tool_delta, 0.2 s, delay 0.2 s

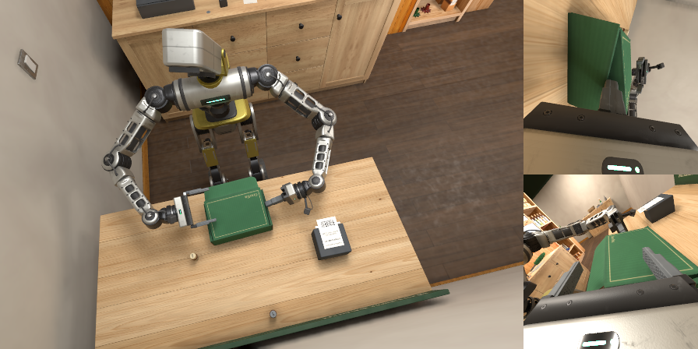R -236 978 341, 95 13 29, 24 33 -91, 108. L -14 1045 366, -92 27 -28, -26 -96 -8, 0. Base. Camera 1132, -4 90 43, 100 4 0

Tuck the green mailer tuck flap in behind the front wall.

R522509498502500514500 L499492501502500499500
